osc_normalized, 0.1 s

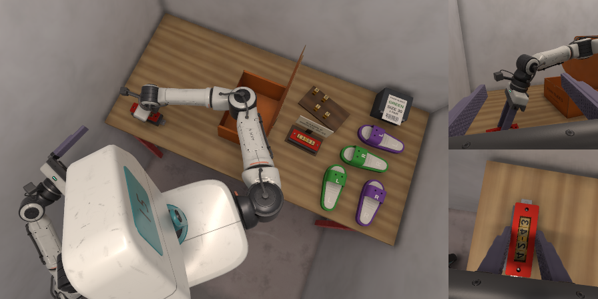R 554 43 876, 26 29 -92, 74 -67 0, 41. L 384 166 1122, 51 -86 0, -85 -51 14, 128. Base. Camera 54 -131 1940, 22 -8 -97, -33 -95 0

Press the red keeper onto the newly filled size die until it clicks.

[-0.001, 0.000, -0.015, 0.000, 0.000, 0.000, 0.52, 0.000, 0.000, 0.000, 0.000, 0.000, 0.000, -1.00, 0.000, 0.000, 0.000]
